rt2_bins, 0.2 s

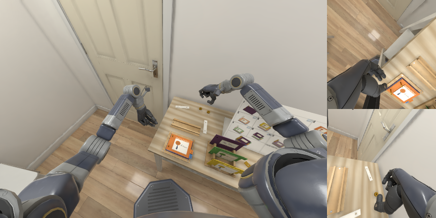R 548 -330 181, -1 0 -100, 91 42 0, 19, tips 17 23 107, 17 71 108, 6 43 74, -10 40 66, -21 38 59. L 473 -3 100, -57 -66 -49, -25 -42 87, 12, tips 15 -33 124, 23 -60 125, 6 -60 126, -10 -40 66, -22 -39 60. Base. Camera 110 -11 675, 63 -8 -77, -13 -99 0

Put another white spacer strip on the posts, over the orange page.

0 146 143 107 128 127 100 206 128 128 128 128 128 128 128 128 128 128 128 128 128 128 128 128 128 128 128 128 128 224 128 128 128 128 128 128 128 128 128 128 128 128 128 128 128 128 128 128
